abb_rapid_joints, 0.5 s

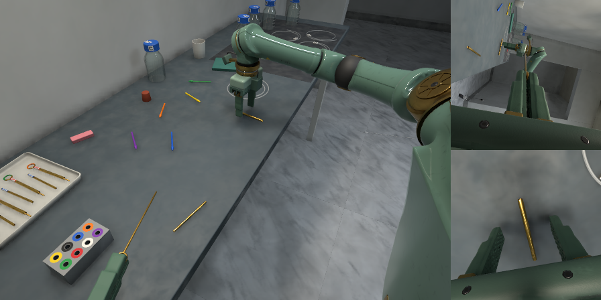R joints 59 66 -28 88 120 -134 -100, 516 -507 28, 0 0 -100, -37 -93 0, 60. L joints 69 43 -54 86 -49 62 -9, 597 95 129, 8 -100 -1, 1 -1 100, 2. Torso joints 177. Camera 403 254 517, 17 -74 -66, -97 -23 0
T_ROB_R: MoveAbsJ [58.9,66.3,-27.8,87.7,120.5,-133.5,-100.1], vmax, fine, tool0;
T_ROB_R: g_MoveTo 60.1;
T_ROB_L: MoveAbsJ [68.7,43.2,-54.0,86.2,-48.6,61.8,-9.1], vmax, fine, tool0;
T_ROB_L: g_MoveTo 2.5;
Set_torso [176.8];

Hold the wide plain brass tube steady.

T_ROB_R: MoveAbsJ [57.8,66.5,-27.6,88.3,119.7,-132.5,-100.0], vmax, fine, tool0;
T_ROB_R: g_MoveTo 30.1;
T_ROB_L: g_MoveTo 0.0;
